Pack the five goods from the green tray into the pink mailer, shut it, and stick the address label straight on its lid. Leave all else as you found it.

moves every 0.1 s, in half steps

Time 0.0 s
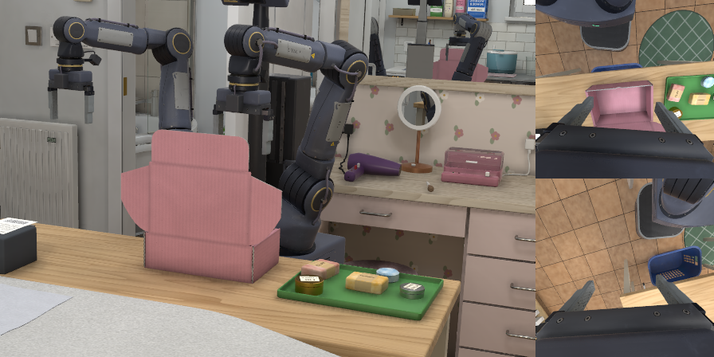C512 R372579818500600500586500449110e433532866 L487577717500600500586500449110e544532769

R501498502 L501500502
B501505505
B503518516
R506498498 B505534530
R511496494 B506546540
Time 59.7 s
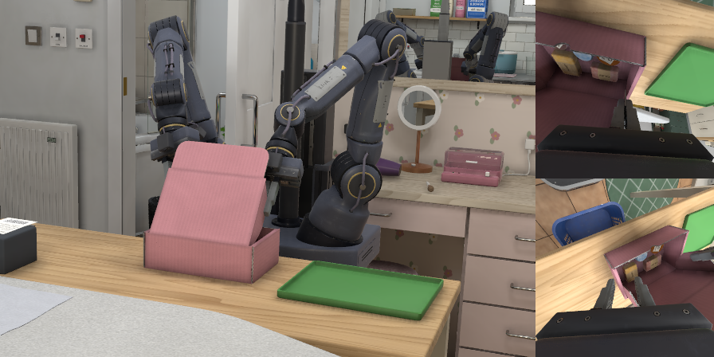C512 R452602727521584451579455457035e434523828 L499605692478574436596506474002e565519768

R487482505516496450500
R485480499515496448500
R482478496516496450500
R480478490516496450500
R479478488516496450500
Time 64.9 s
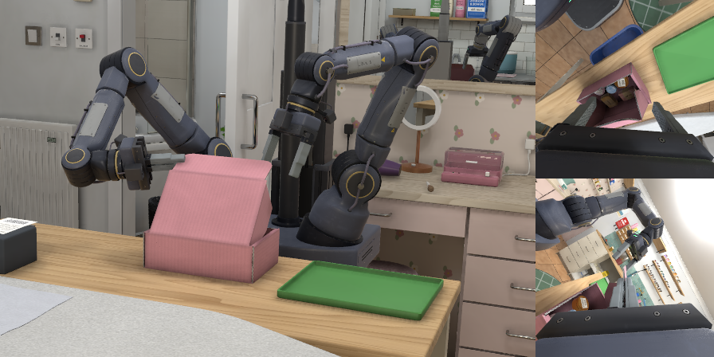C512 R456584719599491493489405469002e413541782 L506585709470593481552500415107e585523771

R506536517426500526500 L467442480515548482500
R505536513428502524500 L453452476515548482500e369478477
R503536509430502523500 L444466473515546482500
R501536504428502524500 L430482472515546482500
R500536500428500524500 L423500468516546484500
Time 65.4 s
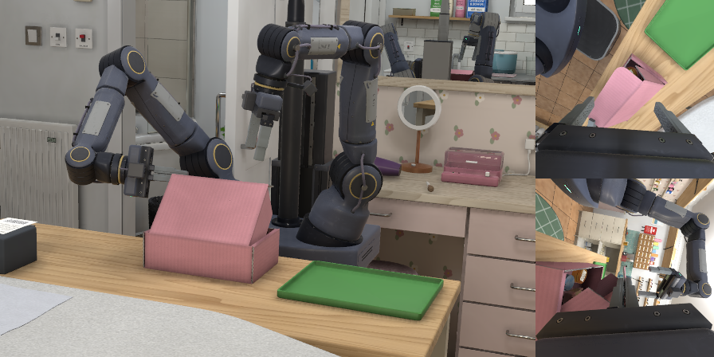C512 R457594721599508493510406532002e412541785 L491576702483598505513507401108e552519763

R499532496430500523500 L418522472516546484500
R498532494430502523500 L415542475516546484500
R497528492435502521500 L417566483516546484500
R497522491443502518500 L431580491516542484500
R497516492458502513500e501496504 L456578501511532488500
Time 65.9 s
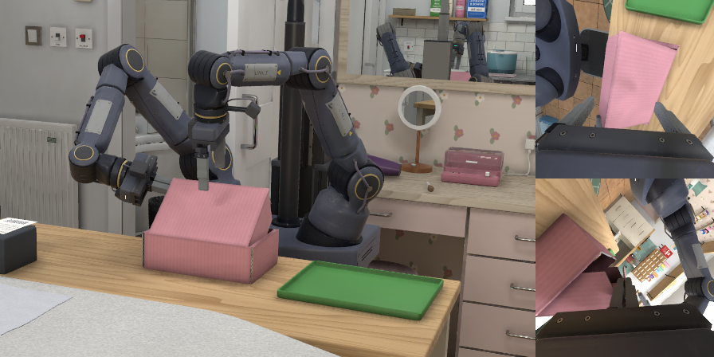C512 R456601719596521484525441577002e411540788 L471591697504597523476523406108e522534745

R499508496473502507500 L479568507506522494500
R502502499486500503500 L498554511503510497500
L505546513
L507540513
R503498501497500499510 L506534511e496498508
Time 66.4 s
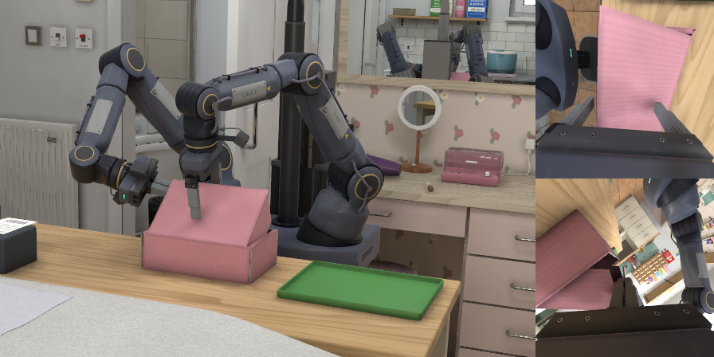C512 R456602718596523482528448581002e411539789 L470604700508597525470526408108e517537743

R503498501497500499507 L505520507
hold
hold
hold
hold
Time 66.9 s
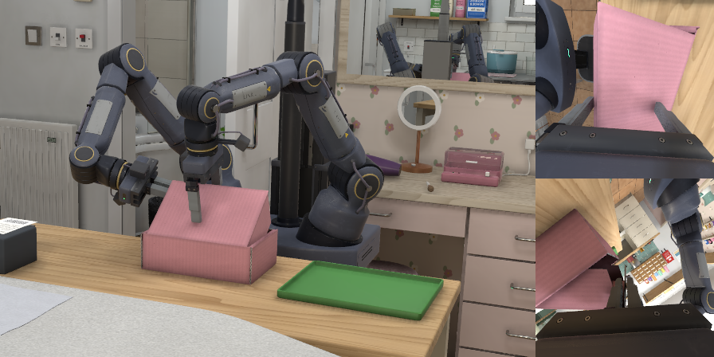C512 R456602718596522482527448581008e411539788 L470606700508597523470525408109e517536744

R499496503
R482494504
R467490508
R463490509
R467490508 L503504501502502499478
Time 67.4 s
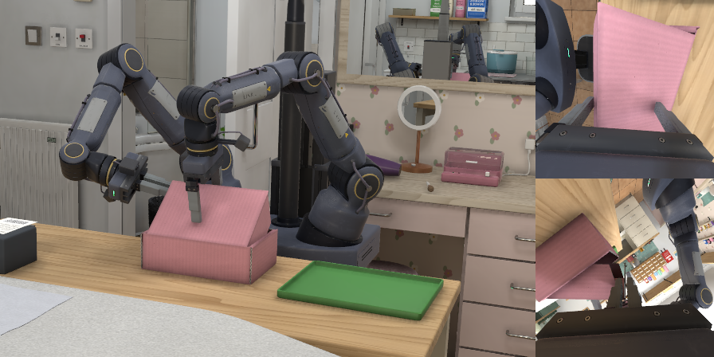C512 R449601720596522482527449581008e410540790 L470606700508597523470525408109e517536744

R480494505
hold
hold
hold
R503498501 L504502505
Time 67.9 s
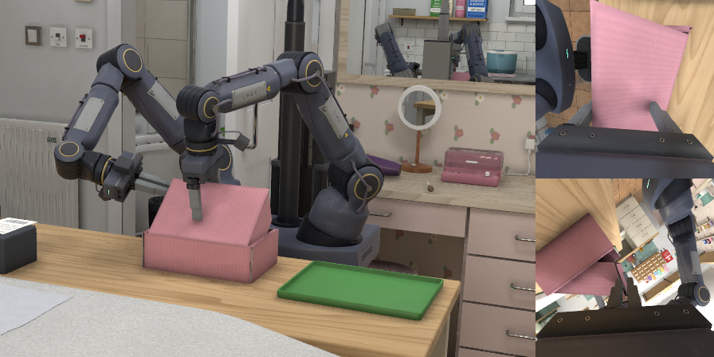C512 R447600720596522482527448581008e410540790 L470605700508597522469524408090e517536744

hold
hold
L504504505
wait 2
R486500496504514492503 L505508507498498501500
R466502495510528486508 L505514509492498503500
R453504493514538480500 L506518511487498505500
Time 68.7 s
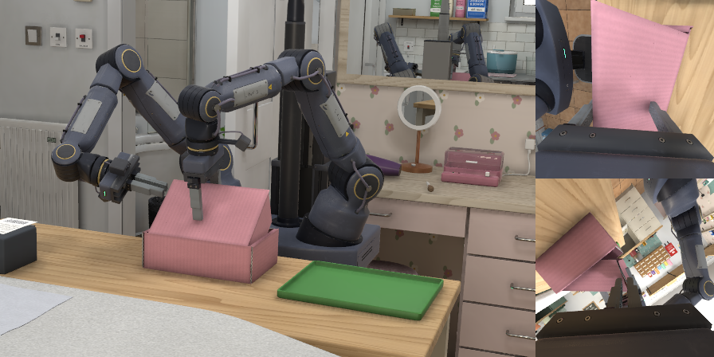C512 R444601719595518473532445577014e409540792 L470606700506598519468520407089e518534746

R449506493515542478507 L506524511483498506500
R444506490515544478500 L506526511479498507500
R444506492515544478505 L505528509479498507500
R444506492515544478500 L505528509479498507500
R444508492515544478504 L505528507483500506521
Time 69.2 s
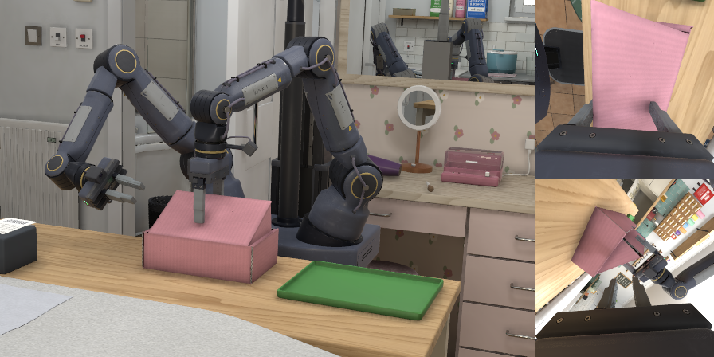C512 R429602717580505440544427552026e406540798 L470611702498600498468497405089e524528756

R442508491515546478500 L508522510496502501500
R442508493516544479500 L508516512509504497500
R440508494515544478500 L509514514514504493500
R441508495515544478500 L507512508513502495500
R441510495515544478500 L505512509511500496500
